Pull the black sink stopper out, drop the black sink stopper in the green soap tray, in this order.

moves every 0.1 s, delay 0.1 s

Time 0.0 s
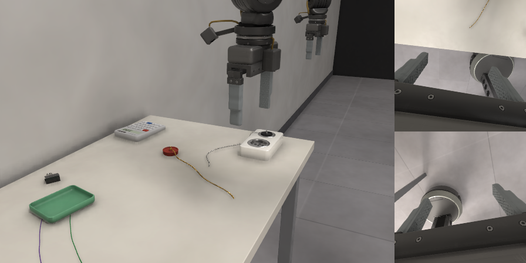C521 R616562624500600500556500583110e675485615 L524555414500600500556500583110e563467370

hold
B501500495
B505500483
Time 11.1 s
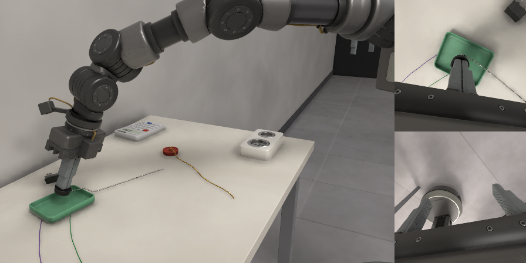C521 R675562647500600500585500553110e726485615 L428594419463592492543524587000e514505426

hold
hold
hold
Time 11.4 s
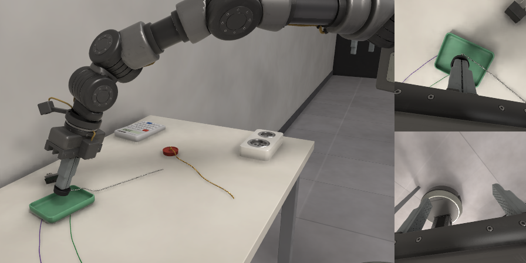C521 R675562647500600500585500553110e726485615 L428594419462592492543525587000e514505426

hold
L501507500
L501514500
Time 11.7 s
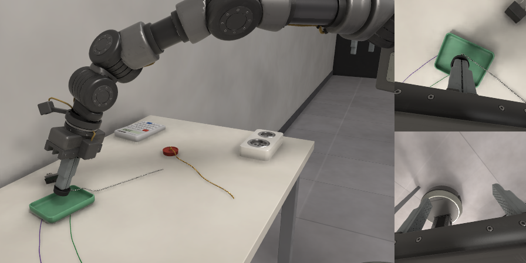C521 R675562647500600500585500553110e726485615 L428594419462592492543525587000e514505426

L501516500
L501512501
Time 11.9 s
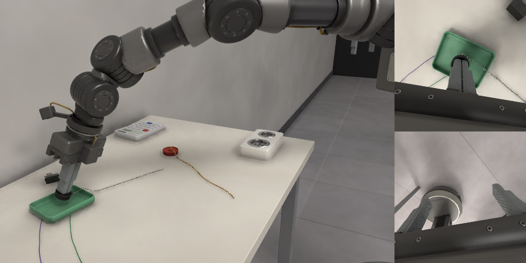C521 R675562647500600500585500553110e726485615 L428597419462592492543525587000e513507427

L501506501
hold
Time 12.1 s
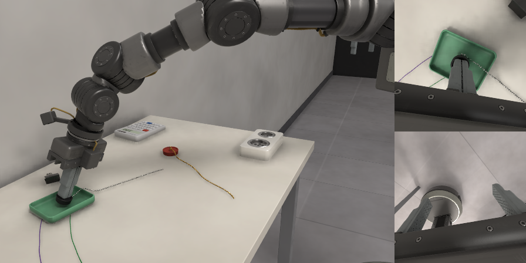C521 R675562647500600500585500553110e726485615 L428600420462592492543525587000e513508428

hold
hold
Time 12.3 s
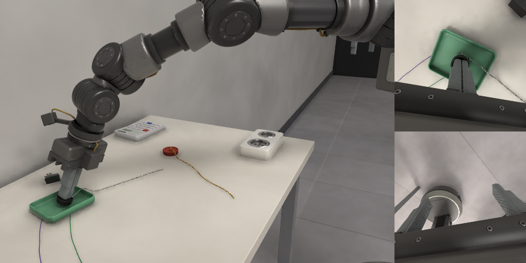C521 R675562647500600500585500553110e726485615 L428600420462592492543525587000e513508428

hold
L500500500500500500522
hold
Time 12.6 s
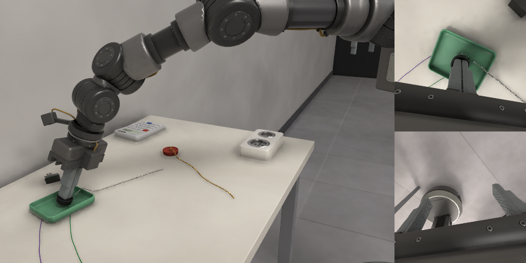C521 R675562647500600500585500553110e726485615 L428600420462592492543525587000e513508428

hold
hold
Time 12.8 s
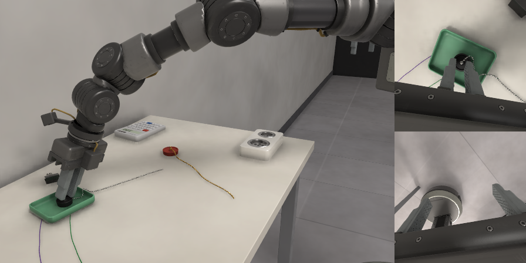C521 R675562647500600500585500553110e726485615 L428600420462592492543525587017e513508428

L501498500
L504489501
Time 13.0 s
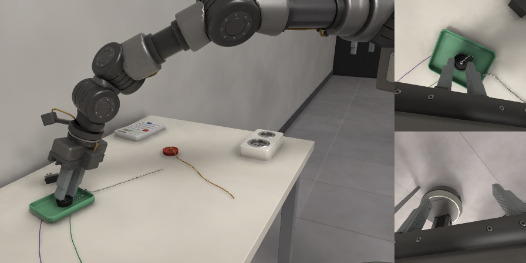C521 R675562647500600500585500553110e726485615 L428600420462592492543525587022e513508428

L508479502500500500528
L511471503e508479483
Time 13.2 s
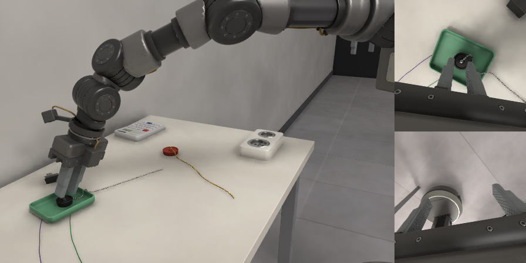C521 R675562647500600500585500553110e726485615 L429598420462592492543525587022e513507426

L512468503e509473486
L511467502500500500537e509469490
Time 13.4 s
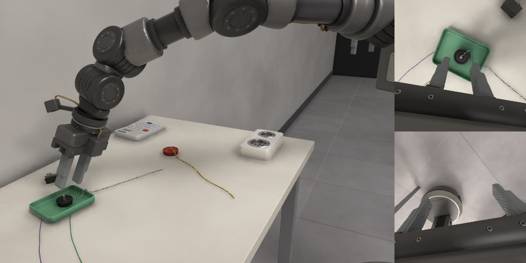C521 R675562647500600500585500553110e726485615 L431591421462592493543525587045e515503423

L511463502
L513454502500500500516
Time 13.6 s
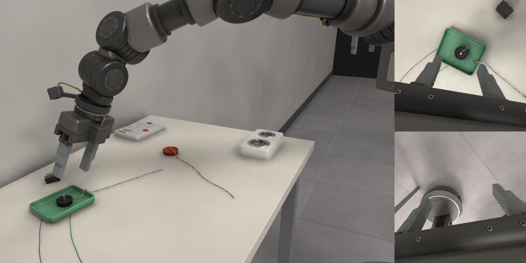C521 R675562647500600500585500553110e726485615 L433585421462592493543525587072e517497420

L512455501
L510465500
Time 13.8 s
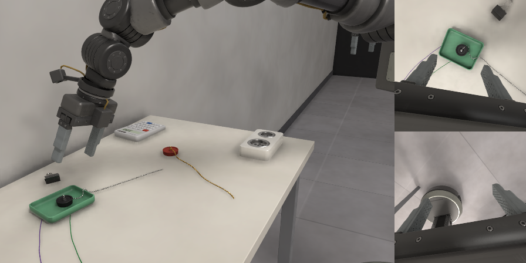C521 R675562647500600500585500553110e726485615 L436576422461592493543525587080e520490418

L505480500
hold
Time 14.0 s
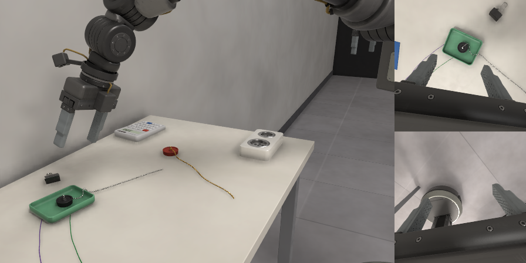C521 R675562647500600500585500553110e726485615 L438569421461592493543525587080e522485417

hold
hold
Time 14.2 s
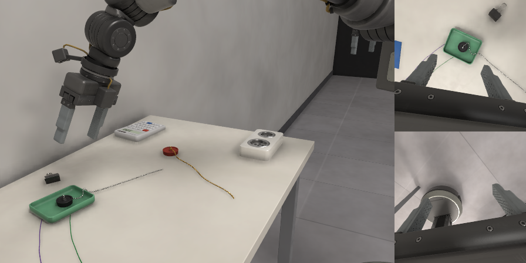C521 R675562647500600500585500553110e726485615 L438568421462592492543525587080e523483417

hold
L501499501
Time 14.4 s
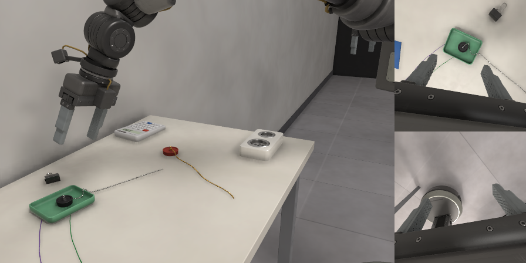C521 R675562647500600500585500553110e726485615 L437569421462592492543525587080e523483417

hold
hold
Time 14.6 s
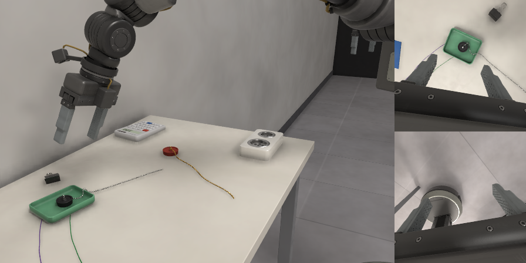C521 R675562647500600500585500553110e726485615 L438568422462592492543525587080e523483417

hold
hold
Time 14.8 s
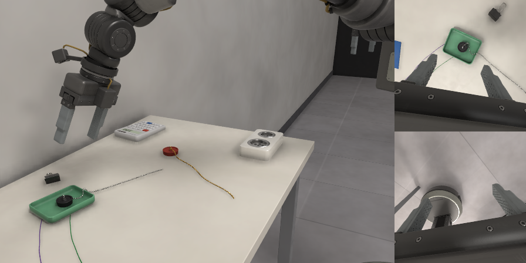C521 R675562647500600500585500553110e726485615 L438569422462592492543525587080e523483417

hold
hold
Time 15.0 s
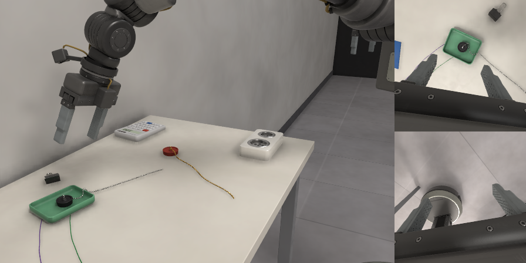C521 R675562647500600500585500553110e726485615 L437569422462592493543525587080e523483417

hold
hold
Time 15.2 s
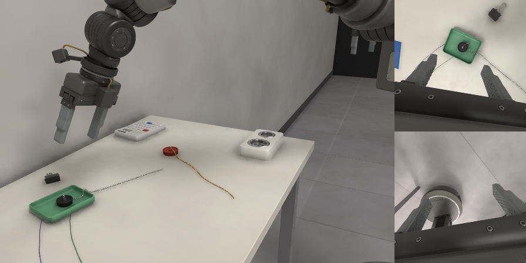C521 R675562647500600500585500553110e726485615 L438568422462592493543525587080e523483417

hold
hold
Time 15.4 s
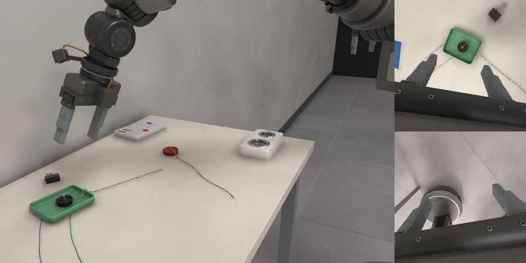C521 R675562647500600500585500553110e726485615 L438568422462592493543525587080e523483417

done
